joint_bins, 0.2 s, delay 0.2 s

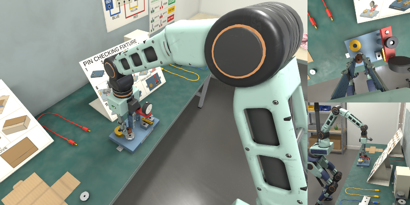R joints 23 29 8 95 -5 56 -8, 526 -150 94, 1 0 -100, -9 -100 0, 28. Torso joints 266. Base. Camera 221 175 636, 37 -63 -68, -86 -51 1

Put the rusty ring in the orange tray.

113 132 124 105 131 147 167 36 128 128 128 128
